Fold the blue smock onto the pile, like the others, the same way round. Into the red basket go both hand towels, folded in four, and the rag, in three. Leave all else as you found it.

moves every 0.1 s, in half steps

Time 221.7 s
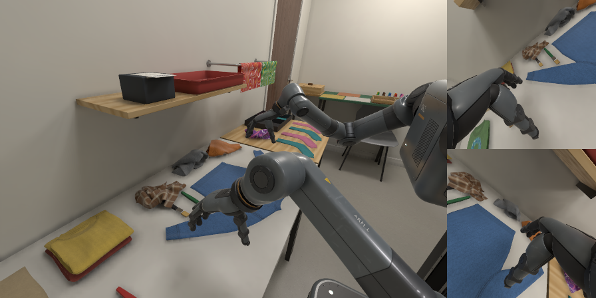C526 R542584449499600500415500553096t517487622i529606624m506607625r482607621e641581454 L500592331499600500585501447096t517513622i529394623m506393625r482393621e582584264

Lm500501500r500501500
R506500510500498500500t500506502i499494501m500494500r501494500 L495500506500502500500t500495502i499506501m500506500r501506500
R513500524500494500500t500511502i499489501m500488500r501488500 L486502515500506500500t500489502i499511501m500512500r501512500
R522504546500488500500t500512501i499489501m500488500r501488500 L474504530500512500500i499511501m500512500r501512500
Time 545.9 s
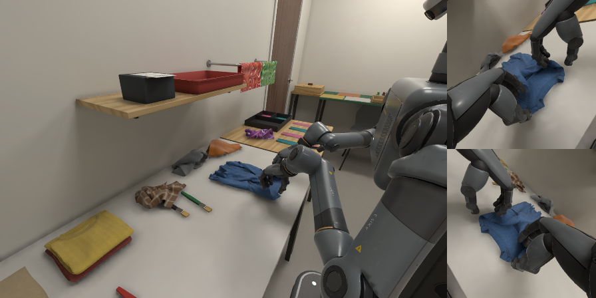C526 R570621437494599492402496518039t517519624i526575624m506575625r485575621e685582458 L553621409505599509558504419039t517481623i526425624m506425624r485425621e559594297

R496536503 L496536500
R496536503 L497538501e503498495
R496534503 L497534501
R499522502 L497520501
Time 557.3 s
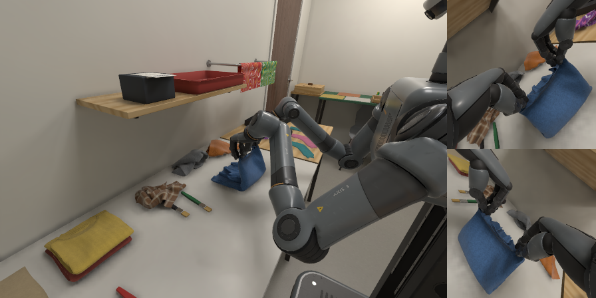C526 R537596459486599497402487518000t516543624i524554626m506552626r487548621e640601439 L519597431498599514558513420000t515457622i524451624m506445624r487452621e541586321

R471528519 L471528519502500505500
R471530519503500504500 L471528517504500506500
R471530517504500506500 L472530515504500504500e497498501
R474530516 L472532515504500504500
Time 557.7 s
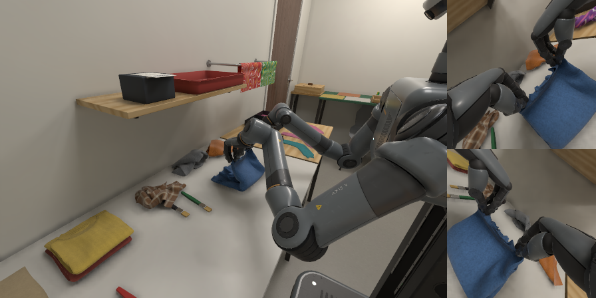C526 R530603463483598499403483517000t516543624i524554626m506552626r487548621e639601440 L513603435494599516558516420000t515457622i524451624m506445624r487452621e541586322

R474530516502500505500 L472530515504500506500
R474530516504500506500 L474530516
R474532516504502506500 L474532516503498504500
R474532516504502506500 L474532516504498506500
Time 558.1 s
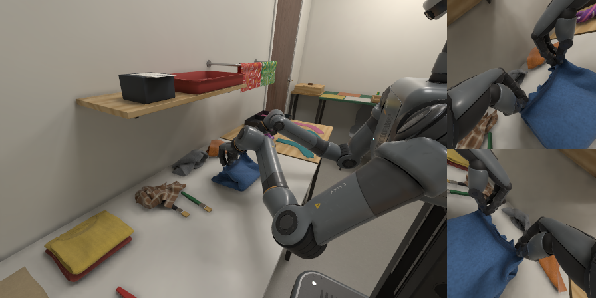C526 R524610466479598500404480518000t516543624i524554626m506552626r487548621e638601439 L507610439491598518558520421000t515457622i524451624m506445624r487452621e541587323

R475532514504500506500 L477534515505500507500
R478534514504500504500 L477534515505500507500
R480536514504500504500 L478536514504500506500
R480536514504500506500 L479536512504500506500
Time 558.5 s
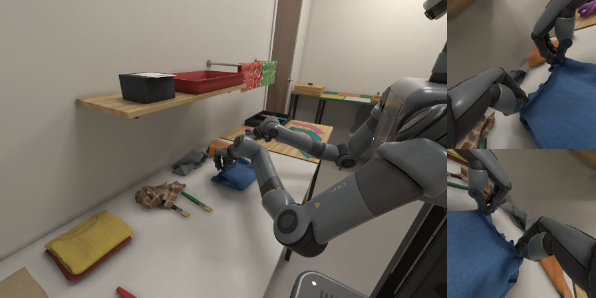C526 R519617470476597503404476517000t516543624i524554626m506552626r487548621e636601439 L502617442486597520557525421000t515457622i524451624m506445624r487452621e543588325

R480536513504500506500 L481536511
R485530508504500506500 L485530508503500504500
R490522506 L488520505503500504500
R496510503 L496512503
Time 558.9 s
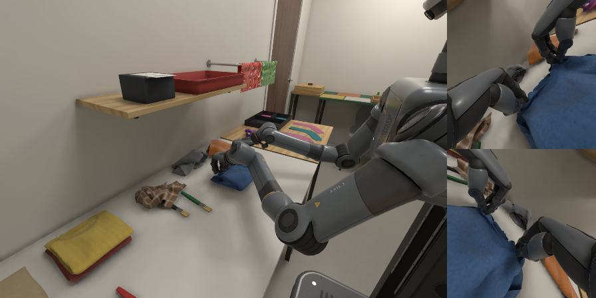C526 R516623472473596505405472517000t516543624i524554626m506552626r487548621e636601439 L499623444484596522556527422000t515457622i524451624m506445624r487452621e544589327

L499504502
hold
R500500500
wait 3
Rt507538479i498476488m500487493r500502500 Lt506469483i498519490m500511495r500498501
R497500501t503515492i500494496m500502497r499509501 L497498501t503490495i500502498m500498499r499487502
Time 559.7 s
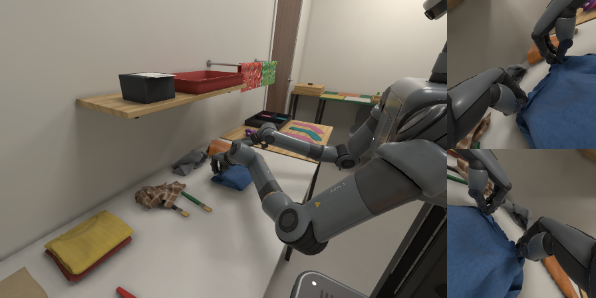C526 R516623472473596505405472517000t516543624i524554626m506552626r487549621e636601439 L499623444484596522556527422000t515457622i524451624m506445624r487451621e545589328

R495500502t501484500i502516500m500519500r498527502 L496498503t502517501i502478502m500486500r498477502
R495500502t501472500i502523499m500523499r497529501 L496498503t501530502i503471500m500481500r498475500
R496498503t501466500i502525499m500520500r498519499 L495498502t501533502m500483500
R496498503t500479500i501514499m500514499r499509498 L495498502t500519501i501486499m500486500r499490499
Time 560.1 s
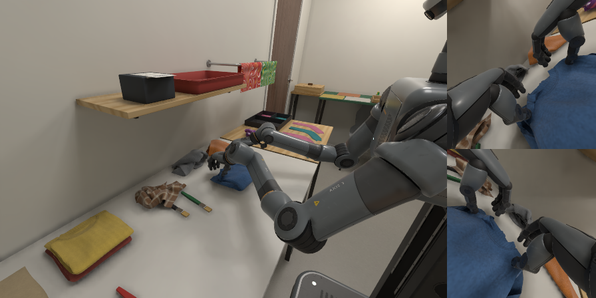C526 R515623472473596505405472517044t517517624i526578625m506575625r485577622e635600439 L498623445484596522556528422043t517484624i526424625m506426624r485425622e544589328

R496500504t500492500m500507500r500504499 L496498503t500506500r499493499
R494500504t500499500 L496498503i500498500
Rt500501500 L496498504
R496498500 L496500503
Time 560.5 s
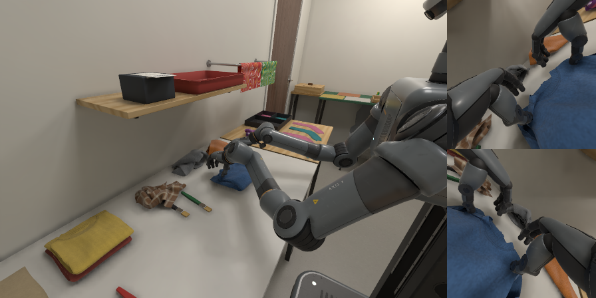C526 R514623473473596505405472517051t517513623i527580624m506580625r484580621e634600440 L497623445484596522556527422050t517486624i527421625m506420624r484420621e544588329

R497500501 L497498501
R497500501 L497498501
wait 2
L500500500
hold
R499498502 L498498499
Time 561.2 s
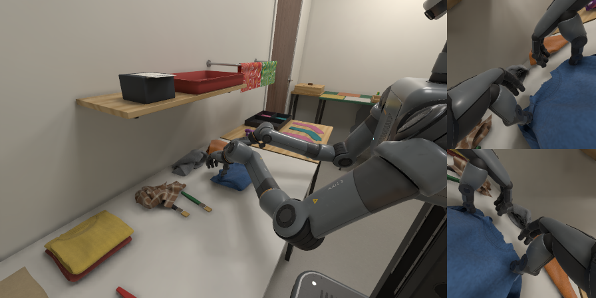C526 R513623473473596505405472517050t517513623i527580624m506580625r484580621e633600440 L496623446484596522556527422050t517486624i527420625m506420624r484420621e543588329

R493488505 L494490504
R489476508 L488476507
R492464512501494498500 L485464504500506500500
R499456515501486498500 L485454495498514499500
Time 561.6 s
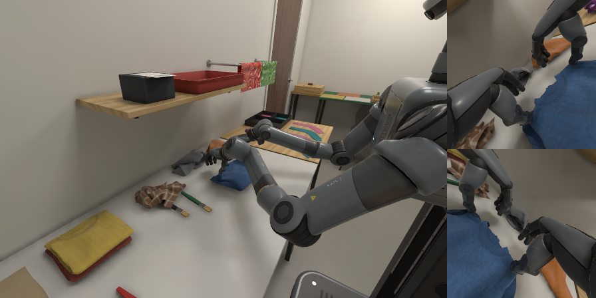C526 R512618474473596505405473515050t517513623i527580624m506580625r484580621e631598442 L494618446484596522555528421050t517487624i527420625m506420624r484420621e541586330

R508452520500478496500 L486452482496522498500
R519456520501472494500 L491456473495528497500
R528464525501470494500 L492464467495530497500e455450460
R531474527498470495500 L491472464495530497500
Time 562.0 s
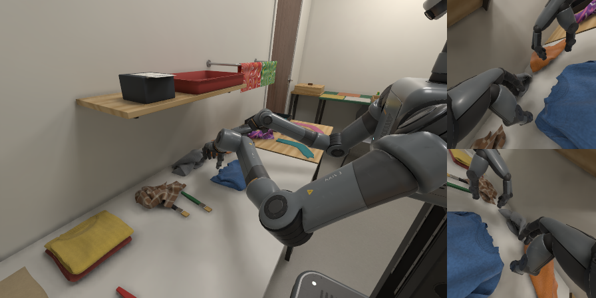C526 R515609479476597501403476496050t517513623i527580624m506580625r484580621e631593453 L492609441489597522539524411050t517487624i527420625m506420624r484420621e532577324

R531486527498470495500 L490484462495530497500
R531494527501468494500 L489494459495532497500
R534498530501470494500 L488500456495530497500
R534500530501472494500 L486500455495528497500
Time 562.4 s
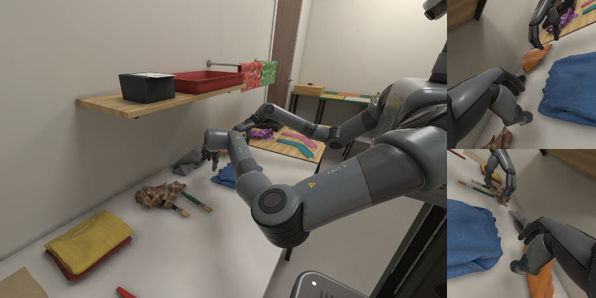C526 R523607485480598496405480474050t517513623i527580624m506580625r484580621e634588461 L490607433495598519518520404050t517487624i527420625m506420624r484420621e527568316

R530500526500476496500 L490500462495524497500
R522500520500482496500 L493498470496518498500
R513500511 L496498485498510499500
R504498504500498500500
